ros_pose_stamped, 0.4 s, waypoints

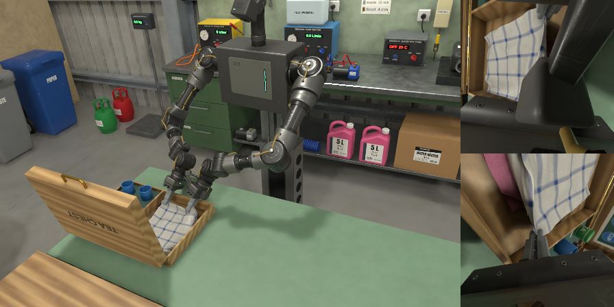R 565 -208 53, 59 -20 -78, 80 22 55, 3. L 549 -81 52, 52 -31 -80, -84 1 -54, 4. Base. Camera 1428 887 1102, -66 -53 -52, -58 81 -9
right_pose: {position: {x: 0.5649, y: -0.2077, z: 0.0526}, orientation: {x: 0.614, y: 0.717, z: 0.124, w: 0.307}}
right_gripper: {position: 0.0029}
left_pose: {position: {x: 0.5494, y: -0.0812, z: 0.0520}, orientation: {x: -0.636, y: 0.703, z: -0.304, w: 0.092}}
left_gripper: {position: 0.0036}
base: {forward: 0.0000, left: 0.0000, turn_left: 0.000}

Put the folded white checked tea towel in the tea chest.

right_pose: {position: {x: 0.5644, y: -0.2085, z: 0.0524}, orientation: {x: 0.614, y: 0.717, z: 0.123, w: 0.307}}
right_gripper: {position: 0.0283}
left_pose: {position: {x: 0.5494, y: -0.0811, z: 0.0519}, orientation: {x: -0.637, y: 0.703, z: -0.303, w: 0.093}}
left_gripper: {position: 0.0229}
